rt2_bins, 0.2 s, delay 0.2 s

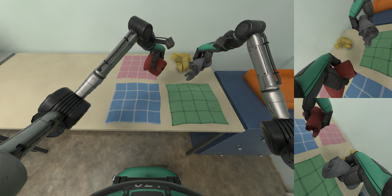R 600 -261 949, -1 0 -100, 87 49 -1, 13, tips 15 33 124, 22 60 125, 4 61 125, -13 61 122, -28 63 109. L 599 -50 950, 0 0 -100, -82 58 0, 17, tips 14 -26 125, 21 -58 126, 4 -58 125, -13 -52 122, -28 -53 109. Base. Head 0 45. Camera 136 0 1285, 61 0 -79, 0 -100 0

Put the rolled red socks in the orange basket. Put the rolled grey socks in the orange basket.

0 128 128 128 128 128 128 255 128 128 128 128 128 128 128 128 128 128 128 128 128 128 128 128 128 128 128 128 128 250 128 128 128 128 128 128 128 128 128 128 128 128 128 128 128 128 121 128 128 128
